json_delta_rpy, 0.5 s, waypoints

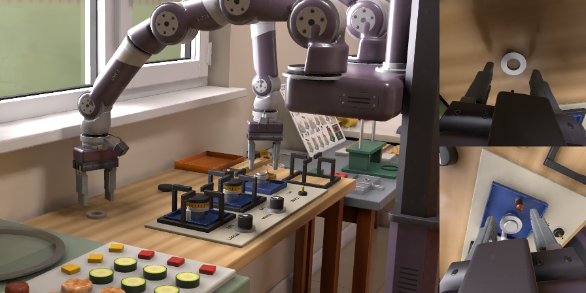R 338 -196 69, -1 0 -100, -84 -54 0, 56. L 560 264 47, -1 0 -100, -37 -93 0, 62. Base. Camera -433 1540 514, 45 -87 -21, -88 -47 3

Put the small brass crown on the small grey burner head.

{"right": {"position": {"x": 29.8, "y": -116.2, "z": -21.9}, "grip": 0.60}, "left": {"position": {"x": 0.5, "y": -1.2, "z": 0.1}, "rotation": {"roll": 0.1, "pitch": 0.0, "yaw": 0.0}}}
